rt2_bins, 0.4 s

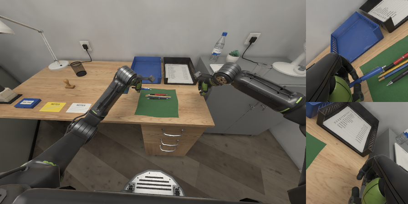R 568 -254 816, 0 1 -100, 100 -3 0, 7, tips 18 31 107, 18 63 108, 6 44 74, -10 40 66, -22 39 59. L 584 111 810, 12 0 -99, -99 2 -12, 0, tips 17 -36 106, 19 -56 108, 6 -45 65, -10 -41 58, -21 -41 52. Base. Camera 101 3 1230, 67 3 -74, 5 -100 0

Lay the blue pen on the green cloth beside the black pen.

0 128 128 128 128 128 128 235 128 128 128 128 128 128 128 128 128 128 128 128 128 128 128 125 63 99 128 126 124 255 128 128 128 128 128 128 128 128 128 128 128 128 128 128 128 128 128 128
